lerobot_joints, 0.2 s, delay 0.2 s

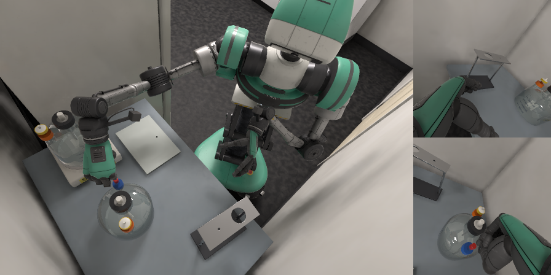R joints 75 48 -23 67 69 -90 -27, 623 -413 231, 1 -1 -100, 88 48 0, 0, tips 21 44 80, 18 48 125, 6 43 74, -10 40 66, -22 38 59. L joints 31 11 -65 134 -28 -93 124, 409 -92 151, 53 -70 -48, -76 -64 9, 96, tips 15 12 123, 21 -106 124, 4 -106 125, -13 -107 122, -28 -104 102. Torso joints 208. Base. Camera 810 -165 893, -53 -3 -85, -27 95 13
{"right_j1.pos": 75.0, "right_j2.pos": 48.4, "right_j3.pos": -23.2, "right_j4.pos": 66.5, "right_j5.pos": 68.7, "right_j6.pos": -90.1, "right_j7.pos": -27.0, "right_grip.pos": 0, "right_thumb_x.pos": 21.3, "right_thumb_y.pos": 44.3, "right_thumb_z.pos": 80.4, "right_index_x.pos": 17.5, "right_index_y.pos": 48.0, "right_index_z.pos": 124.6, "right_middle_x.pos": 5.9, "right_middle_y.pos": 43.3, "right_middle_z.pos": 74.4, "right_ring_x.pos": -10.3, "right_ring_y.pos": 39.9, "right_ring_z.pos": 65.8, "right_little_x.pos": -22.3, "right_little_y.pos": 38.4, "right_little_z.pos": 59.4, "left_j1.pos": 30.6, "left_j2.pos": 10.9, "left_j3.pos": -64.7, "left_j4.pos": 133.6, "left_j5.pos": -28.3, "left_j6.pos": -93.4, "left_j7.pos": 123.9, "left_grip.pos": 100, "left_thumb_x.pos": 15.0, "left_thumb_y.pos": 12.0, "left_thumb_z.pos": 123.1, "left_index_x.pos": 21.1, "left_index_y.pos": -105.7, "left_index_z.pos": 124.2, "left_middle_x.pos": 4.0, "left_middle_y.pos": -106.2, "left_middle_z.pos": 125.3, "left_ring_x.pos": -12.5, "left_ring_y.pos": -106.9, "left_ring_z.pos": 121.5, "left_little_x.pos": -28.1, "left_little_y.pos": -104.4, "left_little_z.pos": 102.2, "t1.pos": 208.2, "forward.pos": 0.0, "left.pos": 0.0, "turn_left.pos": 0.0}

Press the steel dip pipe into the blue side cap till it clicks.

{"right_j1.pos": 73.4, "right_j2.pos": 48.7, "right_j3.pos": -22.8, "right_j4.pos": 66.9, "right_j5.pos": 69.1, "right_j6.pos": -89.3, "right_j7.pos": -27.3, "right_grip.pos": 0, "right_thumb_x.pos": 22.0, "right_thumb_y.pos": 44.8, "right_thumb_z.pos": 80.6, "right_index_x.pos": 17.6, "right_index_y.pos": 47.2, "right_index_z.pos": 124.6, "right_middle_x.pos": 5.8, "right_middle_y.pos": 43.0, "right_middle_z.pos": 75.1, "right_ring_x.pos": -10.3, "right_ring_y.pos": 39.6, "right_ring_z.pos": 66.4, "right_little_x.pos": -22.3, "right_little_y.pos": 38.3, "right_little_z.pos": 59.4, "left_j1.pos": 30.6, "left_j2.pos": 10.9, "left_j3.pos": -64.7, "left_j4.pos": 133.6, "left_j5.pos": -28.3, "left_j6.pos": -93.4, "left_j7.pos": 123.9, "left_grip.pos": 100, "left_thumb_x.pos": 15.0, "left_thumb_y.pos": 12.0, "left_thumb_z.pos": 123.1, "left_index_x.pos": 21.1, "left_index_y.pos": -105.6, "left_index_z.pos": 124.2, "left_middle_x.pos": 4.0, "left_middle_y.pos": -106.2, "left_middle_z.pos": 125.3, "left_ring_x.pos": -12.6, "left_ring_y.pos": -106.9, "left_ring_z.pos": 121.5, "left_little_x.pos": -28.2, "left_little_y.pos": -104.4, "left_little_z.pos": 102.2, "t1.pos": 208.2, "forward.pos": 0.1, "left.pos": 0.1, "turn_left.pos": 0.0}
